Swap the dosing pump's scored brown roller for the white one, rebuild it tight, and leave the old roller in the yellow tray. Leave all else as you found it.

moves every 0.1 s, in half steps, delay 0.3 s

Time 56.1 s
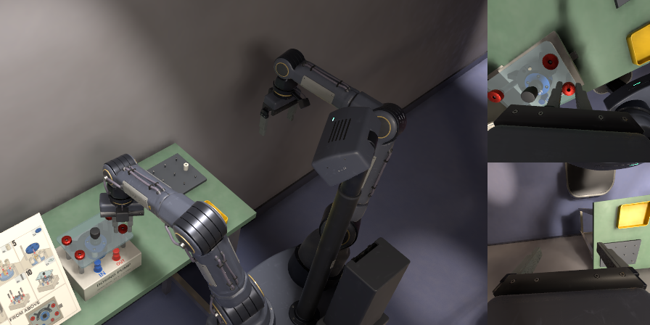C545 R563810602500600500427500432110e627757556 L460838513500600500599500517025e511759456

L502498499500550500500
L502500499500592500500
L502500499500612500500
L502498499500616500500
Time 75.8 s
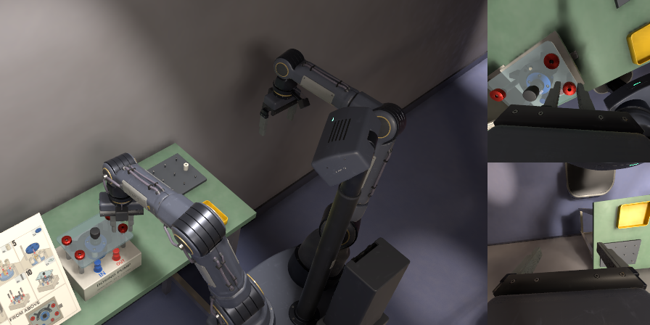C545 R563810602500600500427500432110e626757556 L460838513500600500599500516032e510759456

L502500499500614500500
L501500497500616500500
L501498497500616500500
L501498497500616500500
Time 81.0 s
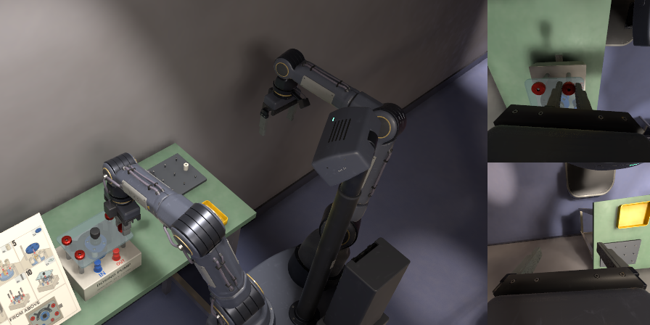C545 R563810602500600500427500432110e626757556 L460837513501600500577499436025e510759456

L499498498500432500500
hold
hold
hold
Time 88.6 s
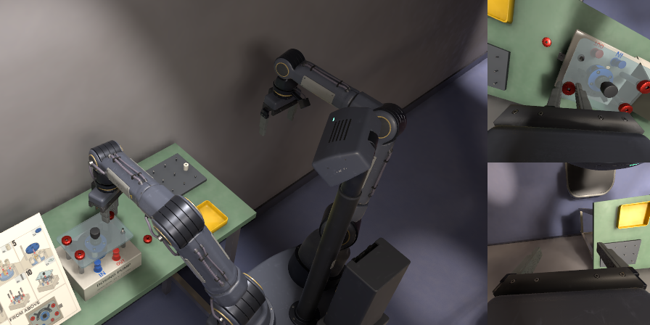C545 R563810602500600500427500432110e626757556 L450838523501600499474500403025e498764464

L497500499501382502500
L497500499498384501500
L497500499498382501500
L497500499498382501500
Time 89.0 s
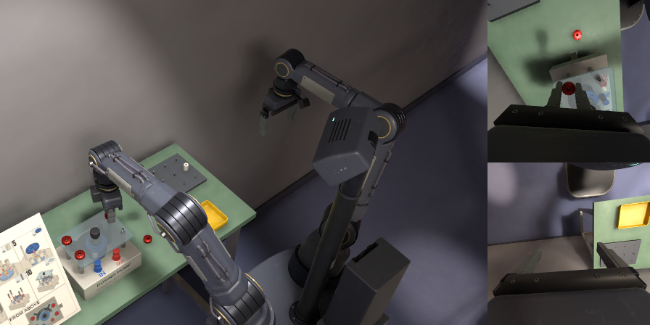C545 R563810602500600500427500432110e626757556 L450838523501600500558500418025e500763466

L499500498500384500500
L499500496500392500500
L499500496498430501500
hold
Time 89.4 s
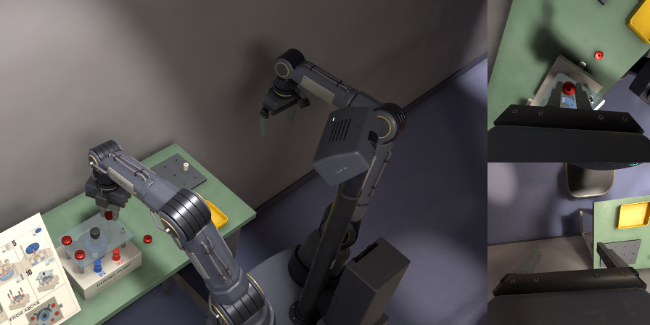C545 R563810602500600500427500432110e626757556 L450838523500600500600500492025e502762468

L499500498500496500500
hold
L499500498500500500510
L499500498500500500507
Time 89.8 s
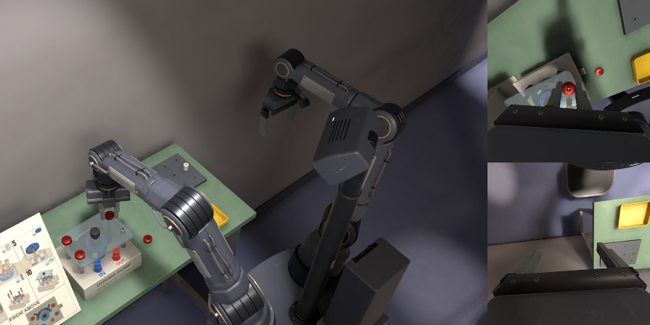C545 R563810602500600500427500432110e627757556 L449838523500600500597500523025e503761469

hold
L501498497500502500500
L501498497500510500500
L502498499500550500500
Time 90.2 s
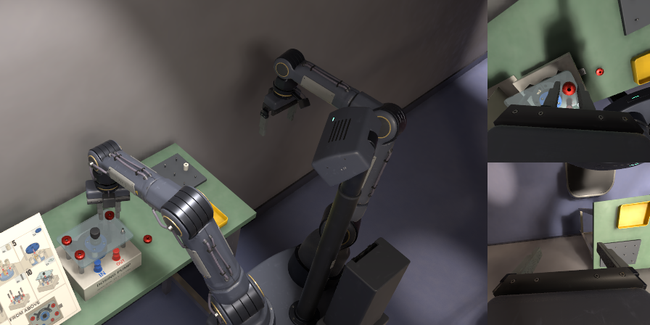C545 R563810602500600500427500432110e627757556 L449838523500600500597500524035e503761469

L502498499500592500500
L502498499501612502500
L501498497501614502500
L501498497500616500500
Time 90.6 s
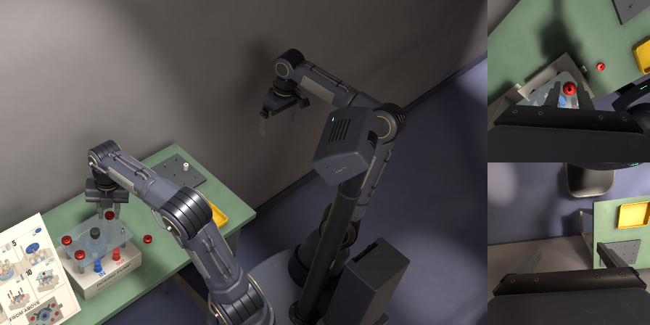C545 R563810602500600500427500432110e627757556 L449838523500600499599500487032e502762468

L502500499499616498500
L502500499500614500500e485508488
L502500499502616499500
L501498497500616500500
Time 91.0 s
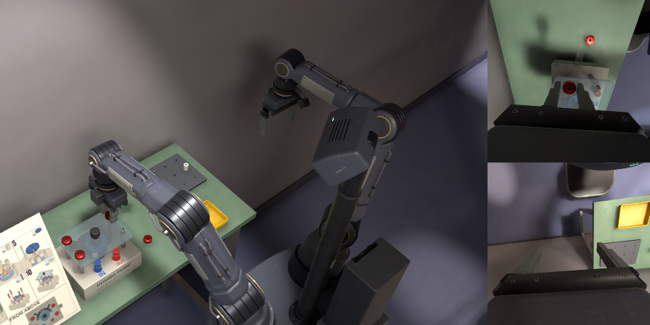C545 R563810602500600500427500432110e627757556 L449838523500600500554500416032e501762466

L502498499500616500500
L502498499500614500500
L501500497500618500500
L502498499500616500500
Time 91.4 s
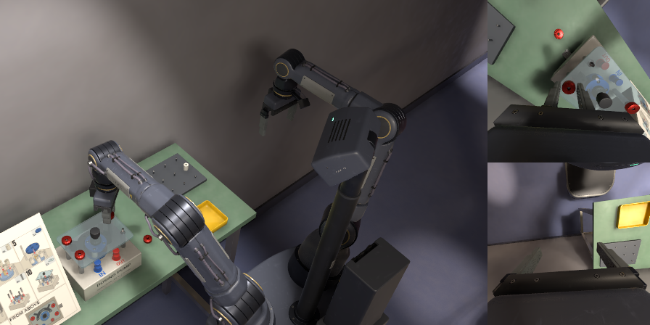C545 R563810602500600500427500432110e627757556 L449838523500600500470500405032e498764464

L502498499500616500500
L501498497500616500500
L501500497502614499500
L502500499502614499500
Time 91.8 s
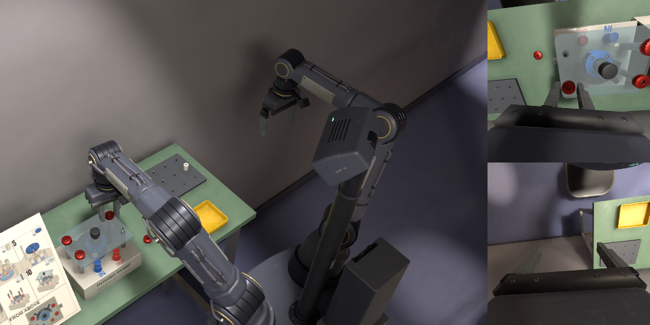C545 R563810602500600500427500432110e627757556 L449838523500600500412500453032e497765463

L502498499501616502500
L502498499501618502500
L502498499500618500500
L501500497500616500500
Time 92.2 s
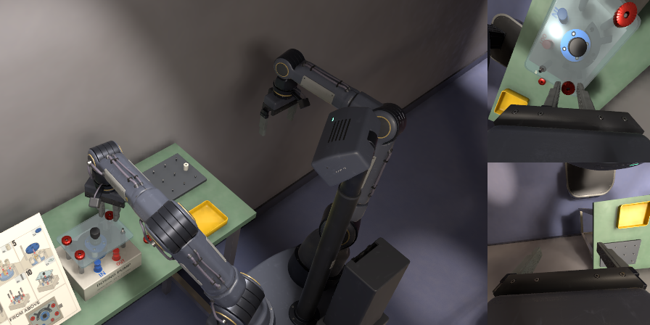C545 R563810602500600500427500432110e627757556 L449838523501600500407501537032e495766461

L501498497500614500500
L502498499500616500500e485512488
L502498499500608500468
L502500499502566499500
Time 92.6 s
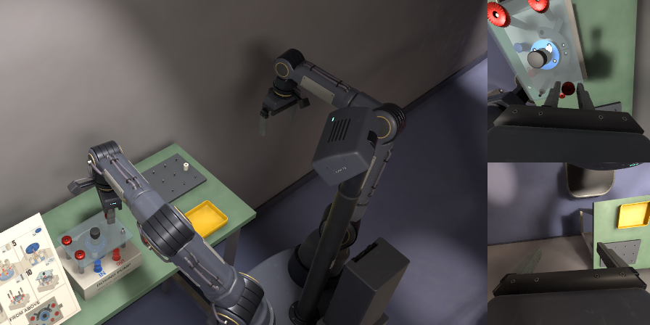C545 R563810602500600500427500432110e627757556 L449838523500600499480501598032e493767459

L502498499
L502498499500504500500
hold
hold
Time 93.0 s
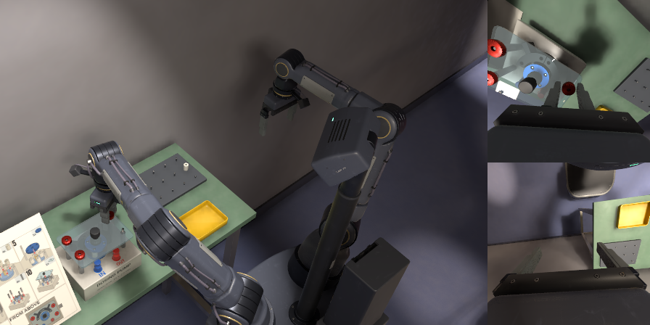C545 R563810602500600500427500432110e627757556 L449838523501600500532500595031e491769458

L502498499500492500500
L502498499500450500500
L502498499500406500500
L502498499498388501500
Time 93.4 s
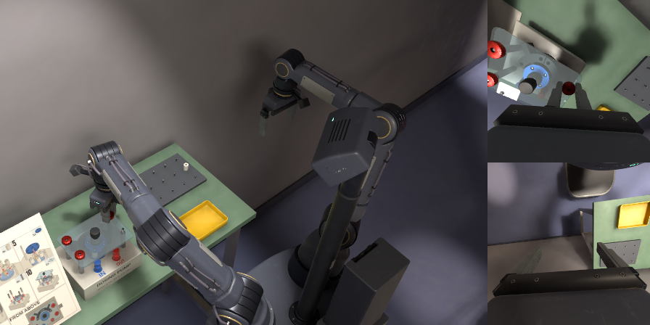C545 R563810602500600500427500432110e627757556 L449838523501600500530500595025e491769458

L502498499498386501500
L502498499498384501500
L502498499500384500500
L500498500500386500500
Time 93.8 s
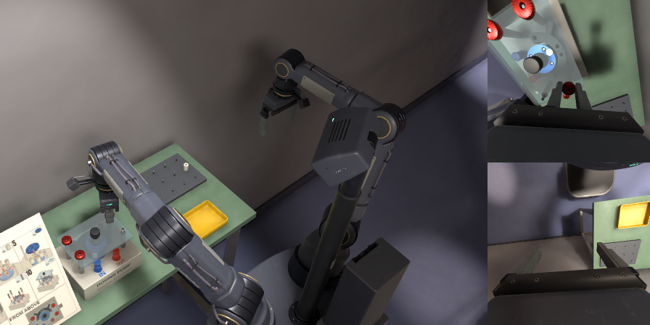C545 R563810602500600500427500432110e626757556 L449838523500600500455500589025e494767459

L500498500500384500500
L500498500500382500500
L500498500500382500500
L500498500500386500500
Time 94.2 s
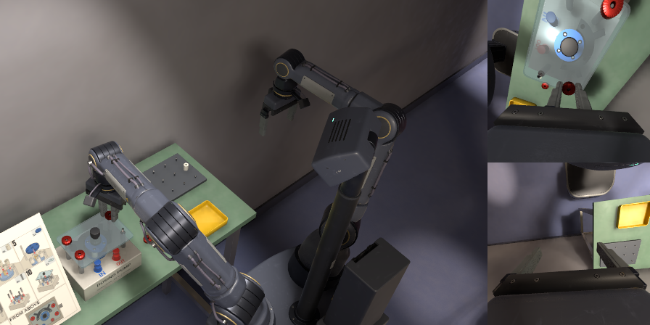C545 R563810602500600500427500432110e626757556 L449838523500600500403500523025e496765461

L498498501500382500500
L498498501500384500500
L498498501500384500500
L498498501500384500500
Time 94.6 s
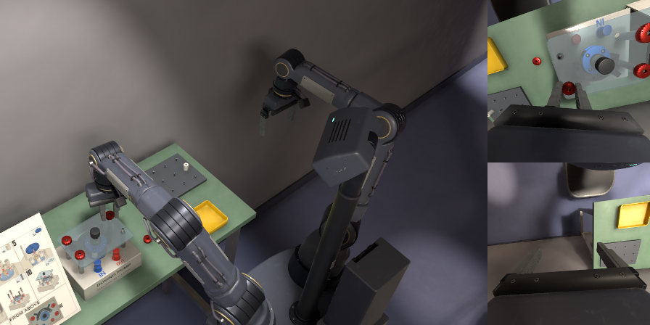C545 R563810602500600500427500432110e626757556 L450838523500600500421500439025e498764463

L498498501500384500500
L498498501500386500500e501498504
L497498499501384502500
L497498499501384502500
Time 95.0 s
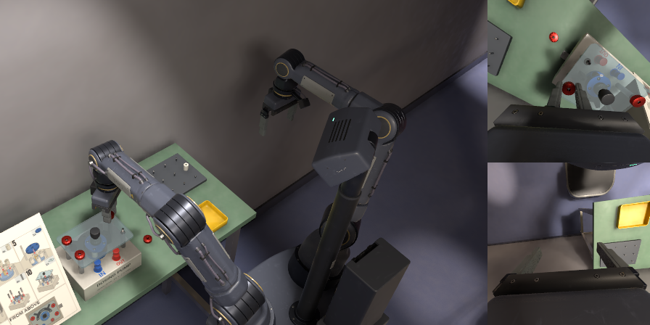C545 R563810602500600500427500432110e626757556 L450838523501600500497500400025e500763465

L497498499500386500500
L497498499498386501500
L497498499498382501500
L499498498500384500500
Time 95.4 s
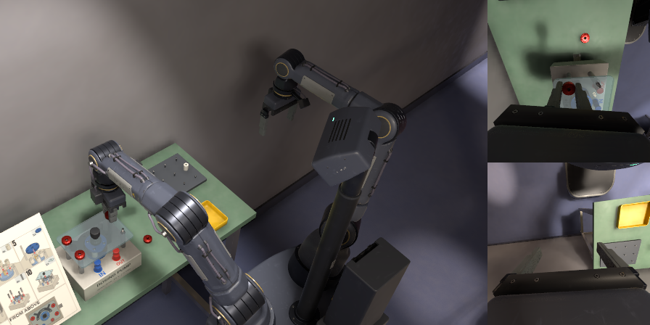C545 R563810602500600500427500432110e626757556 L450838523501600500574500433025e501762466

L499498498500394500500
L499498498500432500500
L499498498500476500500
hold
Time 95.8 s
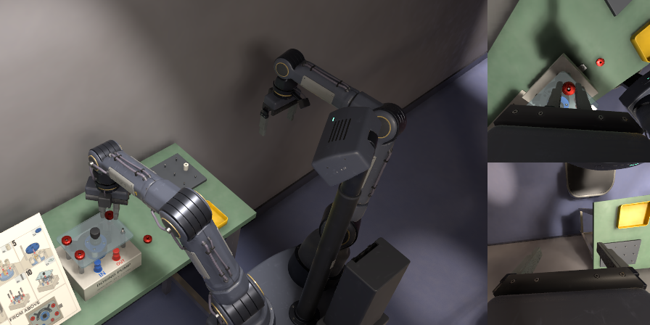C545 R563810602500600500427500432110e626757556 L450838523500600500599500513025e503761468

hold
L499498498500502500510
L499498498500502500508
hold
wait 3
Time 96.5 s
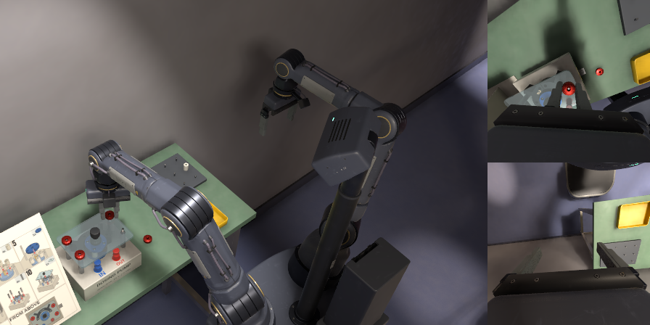C545 R563810602500600500427500432110e627757556 L449838523500600500597500523025e503761469

L503500497500508500500
L501500497500548500500
L502498499500592500500
L502498499500614500500
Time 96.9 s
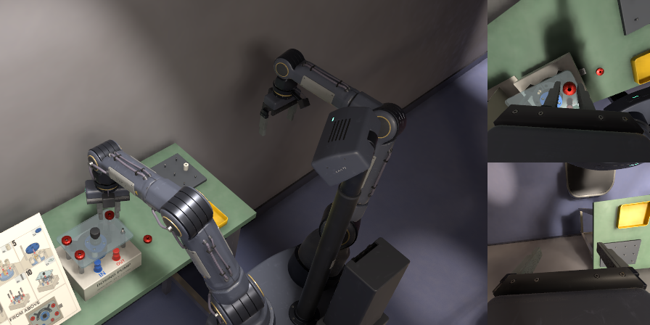C545 R563810602500600500427500432110e627757556 L449838523500600500597500522033e503761468

L501498497500618500500
L501498497500616500500
L502498499501616502500
L502498499501618502500
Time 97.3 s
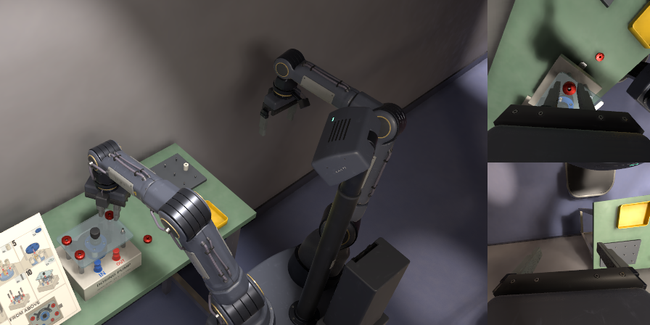C545 R563810602500600500427500432110e627757556 L449838523500600500590500456033e501762467

L502500499500616500500
L502500499499614498500
L501498497500618500500
L501498497500616500500e487508487
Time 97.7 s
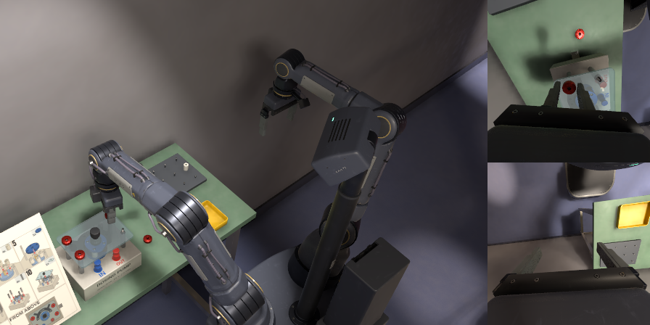C545 R563810602500600500427500432110e627757556 L449838523500600500524500403033e500763465

L502498499500616500500
L500500500500616500500
L502498499500614500500
L501498497500616500500
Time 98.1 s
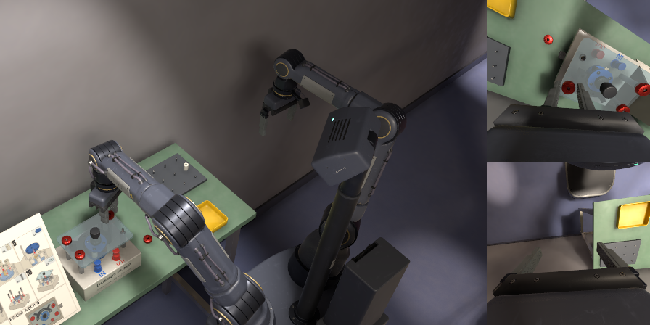C545 R563810602500600500427500432110e627757556 L449838523500600500440500420033e497764463

L501498497500616500500
L502500499500618500500
L502498499502614499500
L502498499502616499500
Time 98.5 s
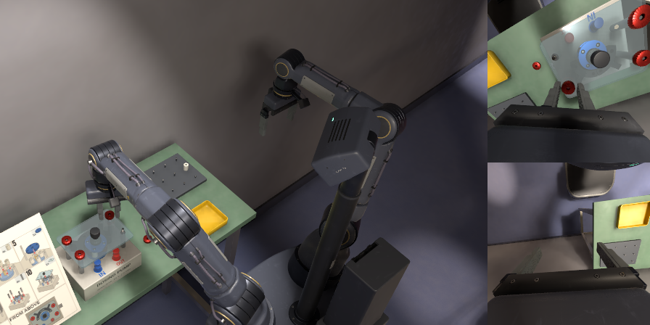C545 R563810602500600500427500432110e627757556 L449838523500600500400500495033e496765462

L501498497501616502500
L501500497501614502500
L502498499500618500500
L502498499500618500500
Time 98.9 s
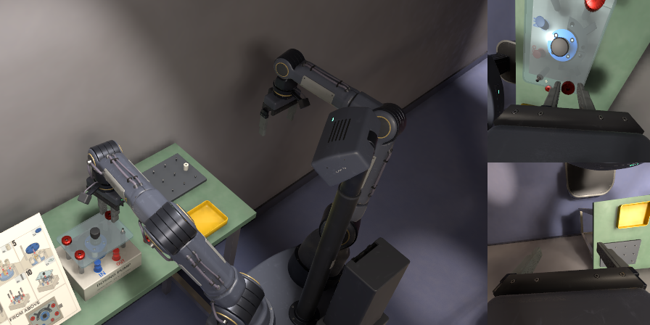C545 R563810602500600500427500432110e627757556 L449838523500600500432500574033e494766460

L502500499500606500468e486510490
L502500499500568500500
hold
hold
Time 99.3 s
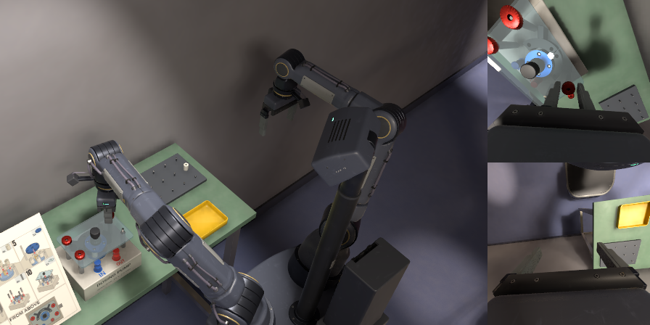C545 R563810602500600500427500432110e627757556 L449838523500600500513500599033e492768458

hold
hold
L502498499500492500500
L502498499500452500500
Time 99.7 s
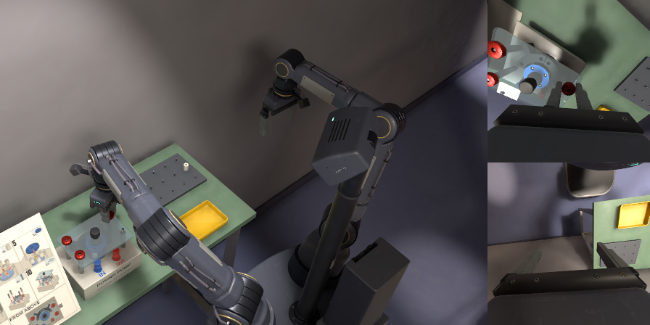C545 R563810602500600500427500432110e627757556 L449838523500600500532500595025e491769458

L502498499500408500500
L502498499500388500500
L502498499500382500500
L502498499500382500500
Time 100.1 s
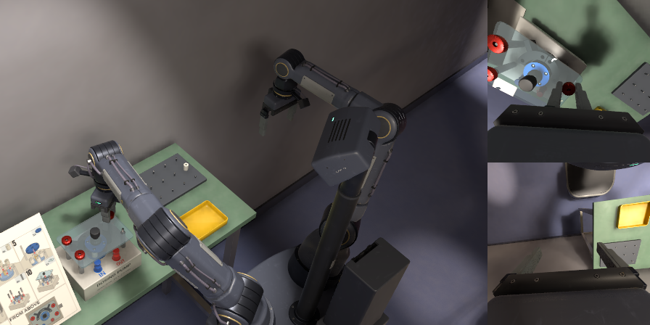C545 R563810602500600500427500432110e627757556 L449838523500600500508500600025e492768459

L502498499500386500500
L503498501500384500500
L501498502500382500500
L501498502500384500500
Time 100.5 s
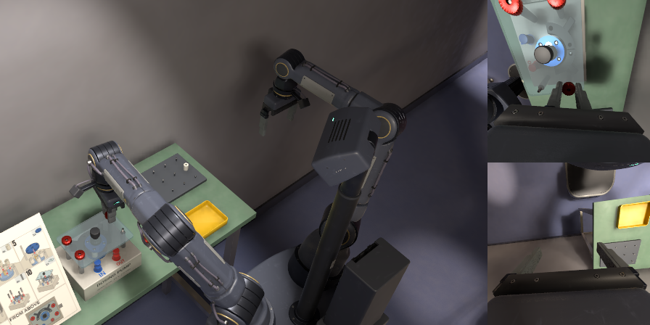C545 R563810602500600500427500432110e626757556 L449838523500600500429500570025e495766460

L501498502500386500500
L499498503500386500500
L499498503500382500500
L499498503500382500500
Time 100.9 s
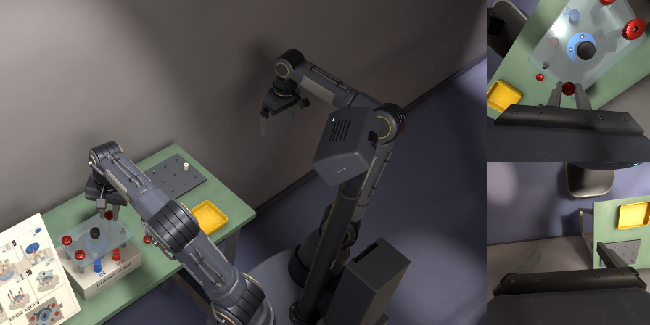C545 R563810602500600500427500432110e626757556 L450838523500600500401500490025e497765462

L498498501500384500500
L498498501500384500500e501500504
L496498501501382502500
L496498501501384502500
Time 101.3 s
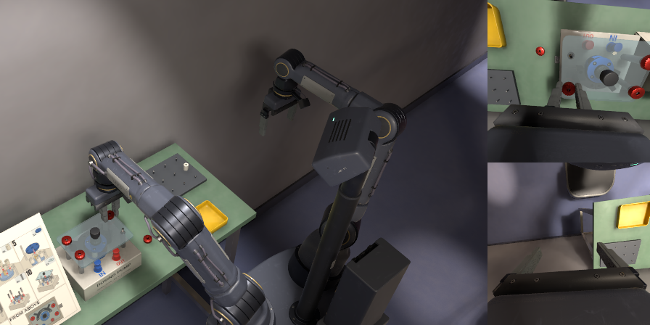C545 R563810602500600500427500432110e626757556 L450838523501600500444500417025e499763464

L496498499499384503500
L497498499498382501500
L497498499498382501500
L497498499498382501500
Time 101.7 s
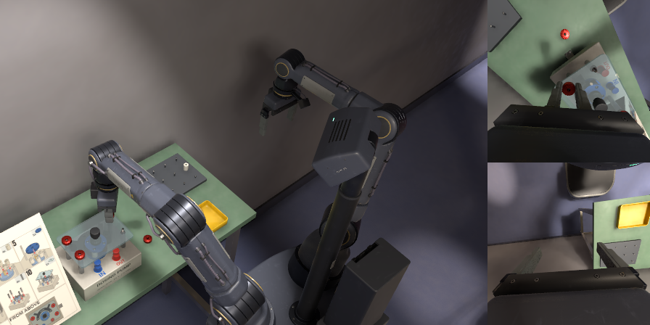C545 R563810602500600500427500432110e626757556 L450838523501600500528500404025e500763465

L497498497498384501500
L497498497498384501500
L499498496498390501500
L499498496500434500500
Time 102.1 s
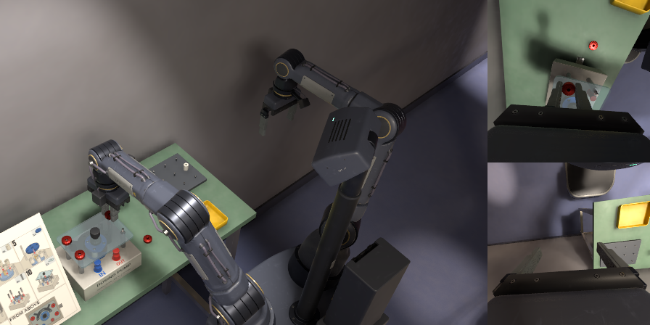C545 R563810602500600500427500432110e626757556 L450838523501600500592499461025e502762467

L499498496500476500500
hold
hold
L499498496500500500510
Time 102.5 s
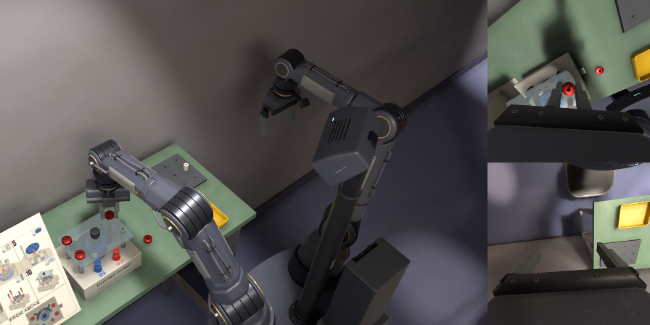C545 R563810602500600500427500432110e627757556 L449838523500600500597500523025e503761469

L499498496500500500508
hold
hold
L501498497
hold
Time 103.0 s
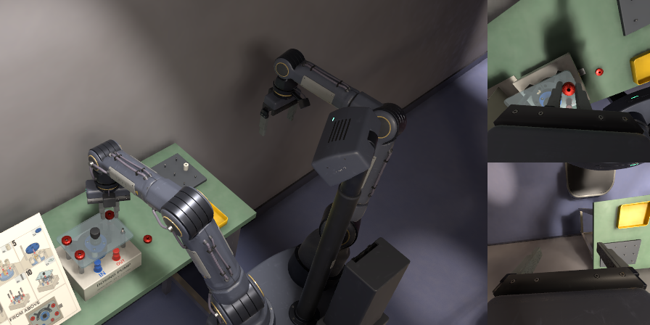C545 R563810602500600500427500432110e627757556 L449838523500600500597500524033e503761469

L502498499500510500500
L502498499500550500500
L502500499500592500500
L502500499501610502500
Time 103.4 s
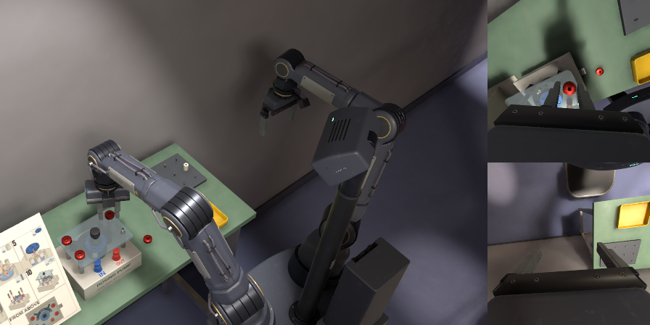C545 R563810602500600500427500432110e627757556 L449838523500600500598500521033e503761468

L501498497501616502500
L501498497500618500500
L501498497500618500500
L502500499500616500500
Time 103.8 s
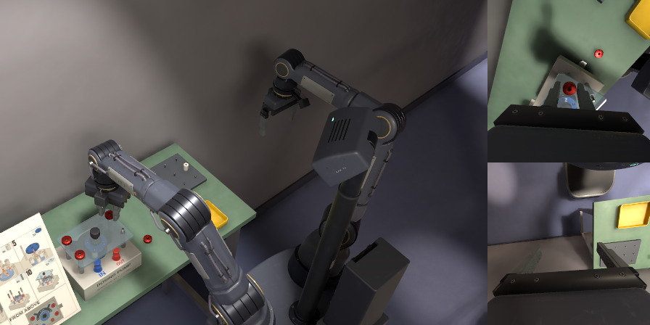C545 R563810602500600500427500432110e627757556 L449838523500600500585500447033e502762467

L502498499500616500500
L502498499500616500500
L501498497500616500500e487508487
L501500497500618500500
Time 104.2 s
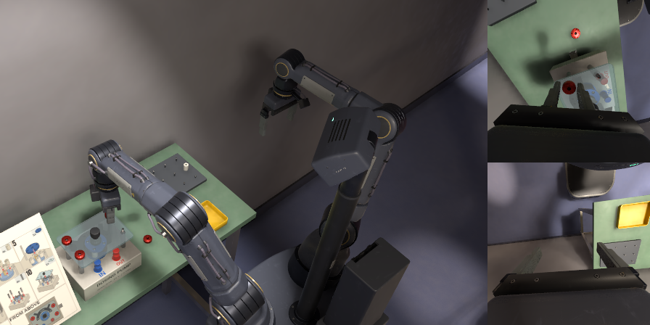C545 R563810602500600500427500432110e627757556 L449838523500600500512500401033e500763465

L501500497500616500500
L502498499500616500500
L502498499500614500500
L502498499500616500500
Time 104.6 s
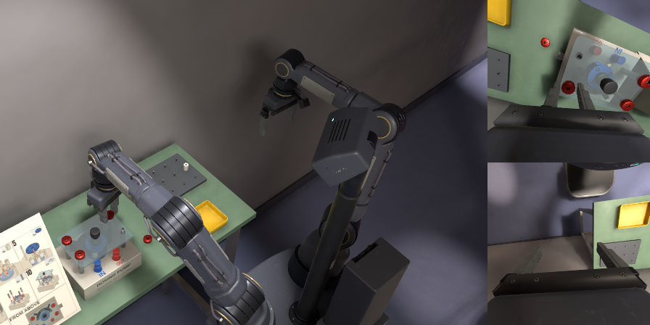C545 R563810602500600500427500432110e627757556 L449838523500600500440500420033e498764463

L502498499502614499500
L502498499502616499500
L501498497501616502500
L501500497501614502500
